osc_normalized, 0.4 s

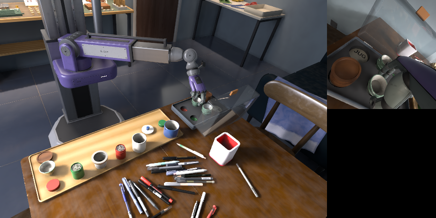R 638 447 51, 0 0 -100, 100 -8 0, 54, tips 15 12 122, 24 81 123, 6 81 123, -8 28 65, -17 31 56. Base. Camera 1216 -217 682, -61 47 -64, 54 84 10

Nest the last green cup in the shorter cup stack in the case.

[0.004, -0.020, 0.109, 0.000, 0.000, 0.000, -0.19, 0.000, 0.000, 0.000, -0.006, 0.008, 0.000, 0.000, 0.007, 0.000, -0.001, 0.008, 0.036, -0.005, 0.002, 0.040, 0.000, 0.000, 0.000]
